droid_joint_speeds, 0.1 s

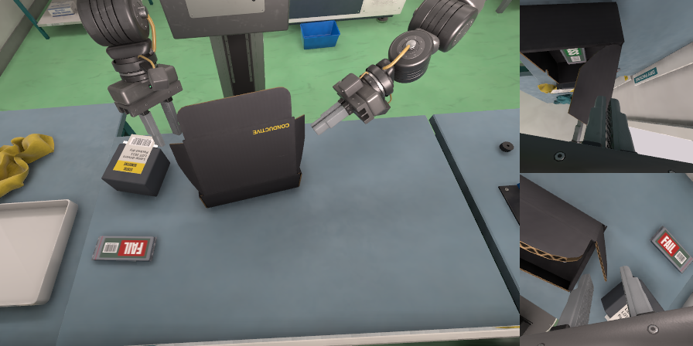R joints 134 14 -125 109 -52 13 -50, 554 -115 210, 34 6 -94, 76 -60 23, 34. L joints 95 64 -98 117 -26 13 60, 536 200 176, 33 -80 -49, 92 17 35, 4. Torso joints 685. Base. Camera 879 79 614, -48 -2 -88, 5 100 -5

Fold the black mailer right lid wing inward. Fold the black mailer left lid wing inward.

[-0.09, -0.03, 0.00, -0.01, 0.00, -0.09, 0.14, 0.69, -0.01, -0.01, 0.01, 0.03, 0.01, -0.04, 0.02, 0.94, -0.001, 0.000, 0.000, 0.00]
